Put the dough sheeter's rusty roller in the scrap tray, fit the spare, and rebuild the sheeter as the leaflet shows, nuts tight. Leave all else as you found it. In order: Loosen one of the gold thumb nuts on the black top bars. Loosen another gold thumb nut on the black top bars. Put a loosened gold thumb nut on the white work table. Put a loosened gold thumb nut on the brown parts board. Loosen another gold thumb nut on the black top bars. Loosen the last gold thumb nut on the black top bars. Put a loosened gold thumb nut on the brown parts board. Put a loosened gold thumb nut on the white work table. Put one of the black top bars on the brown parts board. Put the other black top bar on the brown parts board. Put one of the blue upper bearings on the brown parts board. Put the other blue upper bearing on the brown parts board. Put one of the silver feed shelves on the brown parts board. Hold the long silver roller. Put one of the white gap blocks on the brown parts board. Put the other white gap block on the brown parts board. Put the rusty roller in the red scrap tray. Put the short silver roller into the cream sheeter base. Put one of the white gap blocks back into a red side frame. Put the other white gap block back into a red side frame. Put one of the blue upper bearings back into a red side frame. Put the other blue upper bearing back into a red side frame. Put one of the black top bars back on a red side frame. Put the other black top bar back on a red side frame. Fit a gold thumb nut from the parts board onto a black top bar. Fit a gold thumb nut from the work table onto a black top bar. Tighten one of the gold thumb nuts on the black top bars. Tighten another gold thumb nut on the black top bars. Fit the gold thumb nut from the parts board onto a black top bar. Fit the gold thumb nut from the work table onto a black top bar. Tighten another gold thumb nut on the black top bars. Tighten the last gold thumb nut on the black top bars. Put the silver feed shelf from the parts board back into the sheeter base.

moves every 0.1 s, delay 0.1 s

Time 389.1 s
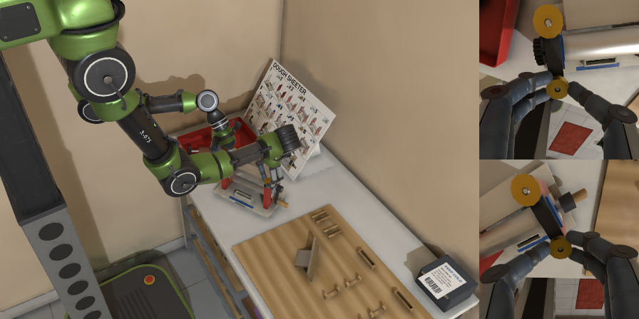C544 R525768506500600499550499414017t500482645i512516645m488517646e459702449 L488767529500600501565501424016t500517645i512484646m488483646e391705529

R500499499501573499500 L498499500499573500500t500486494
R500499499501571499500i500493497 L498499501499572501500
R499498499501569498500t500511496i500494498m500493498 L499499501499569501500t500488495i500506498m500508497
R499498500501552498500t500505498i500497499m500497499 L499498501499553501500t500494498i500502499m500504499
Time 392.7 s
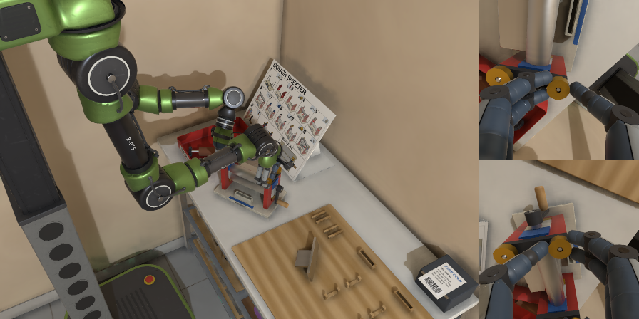C544 R525768506499600499445499416022t500479645i512518646m488519646e444706442 L488767529500600500461500408021t500521645i512483645m488482646e410699532

R499499501501429500500t500493500 L499500500499429500500i500492501m500493501
R500498502502427500500t500496500i500505501 L499499500499427499500t500504501
R500498501502426500500i500503501 L499499500499427499500
R499498500501426501500t500501500i500500501m500499500 L499499500500427499500t500500501i500501500m500502500
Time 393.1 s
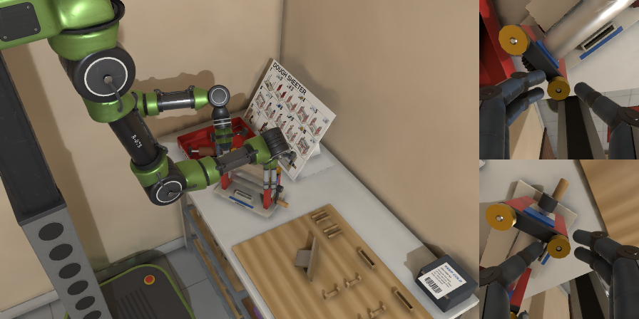C544 R524768506500600498517498401036t500472645i512525646m488526646e453704446 L488768529499600501534501406035t500527645i512475646m488475647e397703531

R499498500501428501500t500510500i500495500m500490500 L500499500500428499500t500491500i500510500m500505500
R498498500500430501500t500511500 L500499499500431498500t500489500m500505500
R498498500500443501500t500505500i500494500m500495500 L501498499500444497500t500494500i500504500m500505500
R498498500500464501500i500495500m500496500 L501498499500464497500i500503500m500505500
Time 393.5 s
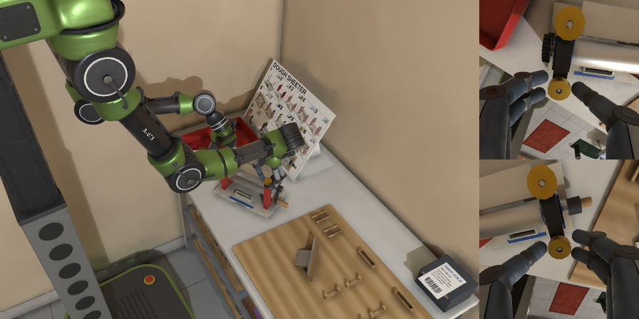C544 R525768506501600500583499444025t500479646i512522647m488519647e465699453 L488768529498600500591502459024t500521646i512481646m488478647e386706528

Ri500495500 L500498499i500500501m500505500
Rt500505498i500498499m500497499 Lt500495498i500503499m500502499
Rt500509497i500496498m500495498 Lt500491497i500506498m500504498
Lt500490496i500507497m500506497
